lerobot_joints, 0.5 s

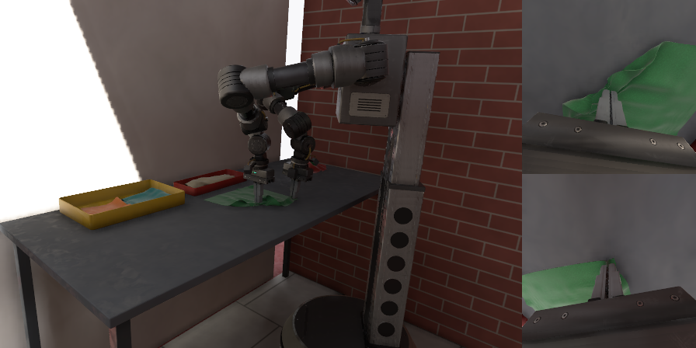R joints 74 -14 -127 114 -71 -31 160, 270 -17 19, 10 -2 -99, -86 50 -10, 2. L joints 80 9 -122 104 -58 -17 63, 392 86 23, -2 -3 -100, 87 -50 0, 1. Torso joints 803. Base. Camera 178 1352 448, 16 -96 -25, -98 -17 4
{"right_j1.pos": 74.3, "right_j2.pos": -13.8, "right_j3.pos": -126.6, "right_j4.pos": 114.3, "right_j5.pos": -70.7, "right_j6.pos": -31.1, "right_j7.pos": 159.5, "right_grip.pos": 2, "left_j1.pos": 79.6, "left_j2.pos": 8.8, "left_j3.pos": -121.7, "left_j4.pos": 104.4, "left_j5.pos": -58.1, "left_j6.pos": -17.1, "left_j7.pos": 63.2, "left_grip.pos": 1, "t1.pos": 803.0, "forward.pos": 0.0, "left.pos": 0.0, "turn_left.pos": 0.0}

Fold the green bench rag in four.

{"right_j1.pos": 74.3, "right_j2.pos": -13.8, "right_j3.pos": -126.6, "right_j4.pos": 114.4, "right_j5.pos": -70.7, "right_j6.pos": -31.2, "right_j7.pos": 159.6, "right_grip.pos": 0, "left_j1.pos": 79.9, "left_j2.pos": 9.0, "left_j3.pos": -121.4, "left_j4.pos": 104.8, "left_j5.pos": -58.2, "left_j6.pos": -16.9, "left_j7.pos": 63.2, "left_grip.pos": 15, "t1.pos": 803.0, "forward.pos": -0.2, "left.pos": 0.0, "turn_left.pos": 0.0}
